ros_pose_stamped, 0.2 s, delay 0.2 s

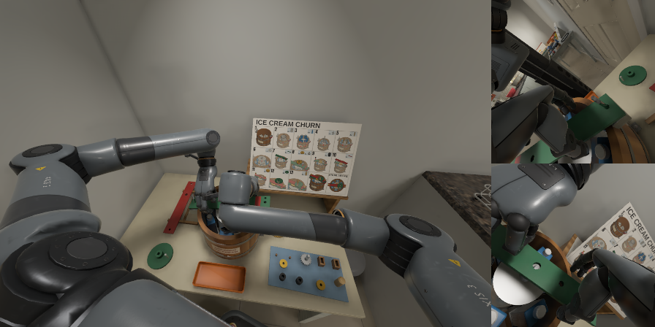R 448 161 257, 5 -19 -98, 96 27 0, 68, tips 17 4 123, 27 89 125, 6 90 125, -13 40 67. L 406 299 230, 3 -19 -98, 96 28 -2, 67, tips 17 -5 124, 27 -89 125, 6 -89 125, -13 -40 66. Base. Camera 126 34 747, 68 29 -67, 39 -92 0
right_pose: {position: {x: 0.4484, y: 0.1607, z: 0.2565}, orientation: {x: 0.602, y: 0.793, z: -0.059, w: 0.078}}
right_gripper: {position: 0.0684}
right_thumb: {thumb_x: 0.0171, thumb_y: 0.0044, thumb_z: 0.1234}
right_index: {index_x: 0.0274, index_y: 0.0889, index_z: 0.1248}
right_middle: {middle_x: 0.0056, middle_y: 0.0896, middle_z: 0.1246}
right_ring: {ring_x: -0.0131, ring_y: 0.0403, ring_z: 0.0668}
left_pose: {position: {x: 0.4061, y: 0.2990, z: 0.2303}, orientation: {x: 0.598, y: 0.796, z: -0.066, w: 0.070}}
left_gripper: {position: 0.0672}
left_thumb: {thumb_x: 0.0167, thumb_y: -0.0051, thumb_z: 0.1239}
left_index: {index_x: 0.0274, index_y: -0.0887, index_z: 0.1250}
left_middle: {middle_x: 0.0056, middle_y: -0.0889, middle_z: 0.1247}
left_ring: {ring_x: -0.0131, ring_y: -0.0399, ring_z: 0.0664}
base: {forward: 0.0000, left: 0.0000, turn_left: 0.000}

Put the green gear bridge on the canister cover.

right_pose: {position: {x: 0.4488, y: 0.1586, z: 0.2468}, orientation: {x: 0.602, y: 0.792, z: -0.059, w: 0.078}}
right_gripper: {position: 0.0681}
right_thumb: {thumb_x: 0.0170, thumb_y: 0.0045, thumb_z: 0.1235}
right_index: {index_x: 0.0275, index_y: 0.0887, index_z: 0.1248}
right_middle: {middle_x: 0.0056, middle_y: 0.0894, middle_z: 0.1246}
right_ring: {ring_x: -0.0131, ring_y: 0.0403, ring_z: 0.0669}
left_pose: {position: {x: 0.4066, y: 0.2976, z: 0.2177}, orientation: {x: 0.599, y: 0.795, z: -0.066, w: 0.069}}
left_thumb: {thumb_x: 0.0168, thumb_y: -0.0048, thumb_z: 0.1239}
left_index: {index_x: 0.0273, index_y: -0.0884, index_z: 0.1250}
left_middle: {middle_x: 0.0056, middle_y: -0.0887, middle_z: 0.1248}
left_ring: {ring_x: -0.0133, ring_y: -0.0399, ring_z: 0.0665}
